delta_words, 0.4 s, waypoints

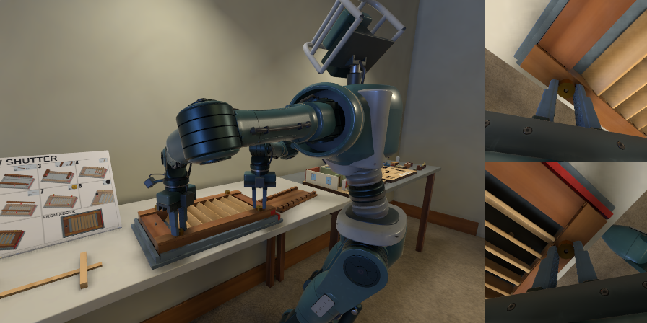R 61 310 776, 0 100 0, 100 0 -6, 23. L -183 313 601, 0 100 0, 44 0 90, 23. Base. Camera 388, 0 19 98, 100 0 0

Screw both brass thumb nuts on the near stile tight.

R left 1 tipaway 0 open 14 L away 1 cw 1 open 14 B500500500
